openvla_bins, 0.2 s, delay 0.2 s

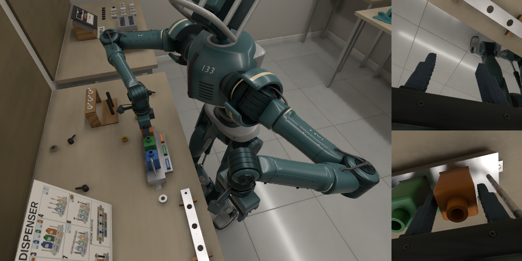R -216 -1 1040, 2 66 75, -27 -72 64, 60. L 105 211 649, 2 66 75, -51 -64 58, 60. Base. Camera 1687, -2 -67 -74

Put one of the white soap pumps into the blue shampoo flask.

128 116 115 128 128 128 139 128 128 128 128 128 128 138 128 128 128
